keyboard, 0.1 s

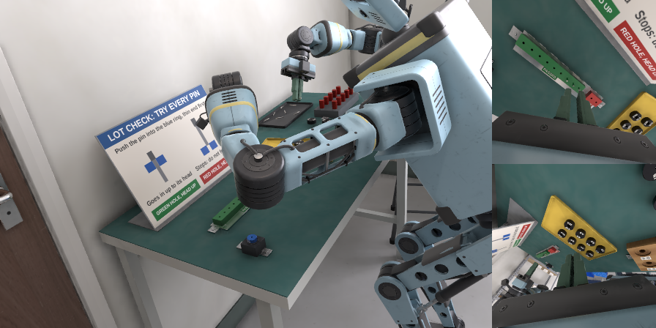R 105 426 1325, -20 79 -58, 81 46 35, 3. L -83 469 977, 1 100 4, 8 -4 100, 12. Base. Camera 575, -7 44 90, 99 16 0

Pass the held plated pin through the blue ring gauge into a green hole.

R> d2 r4 s9 k4 e7 l5 x3 L> d14 r10 w19 i3 e1 l1
